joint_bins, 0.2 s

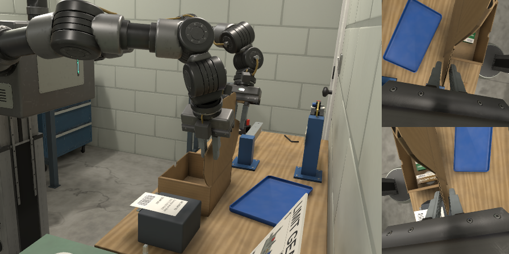R joints 104 12 -116 45 -68 44 -139, 690 -161 188, 0 38 -92, 100 1 0, 19. L joints 103 8 -114 45 -67 42 -135, 689 118 189, 0 -38 -92, -100 0 0, 19. Torso joints 748. Base. Camera 922 -947 482, -33 90 -27, 94 35 4

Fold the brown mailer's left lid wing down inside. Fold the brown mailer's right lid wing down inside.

128 128 128 128 128 127 128 43 128 127 127 127 128 129 128 43 128 128 128 128
